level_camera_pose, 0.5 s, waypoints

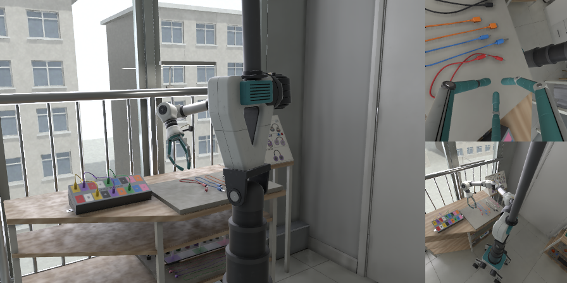R -125 413 1585, 33 84 -42, -38 -29 -88, 26, tips 0 -20 199, 17 10 199, -17 10 199. Base. Camera 533, 0 18 98, 100 1 0
R469603646533584458462471412026t500500500i500500500m500500500 B500500500

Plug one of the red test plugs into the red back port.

R486617653536575445448467421026
